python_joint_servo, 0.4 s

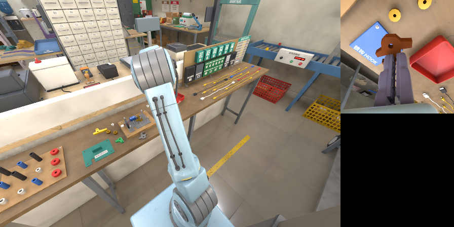R joints -2 28 -31 91 -6 77 58, 546 -177 106, 0 -1 -100, 92 -39 0, 3. Torso joints 367. Base. Camera 8 135 541, 60 -44 -67, -59 -81 0
arm.servo_j([-0.028, 0.494, -0.547, 1.587, -0.113, 1.343, 1.014])
arm.gripper.move(0.003)
torso.move(0.367)
base.move(0.000, 0.000, 0.000)

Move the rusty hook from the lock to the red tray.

arm.servo_j([0.279, 0.645, -0.374, 1.310, -0.192, 1.459, 0.321])
arm.gripper.move(0.000)
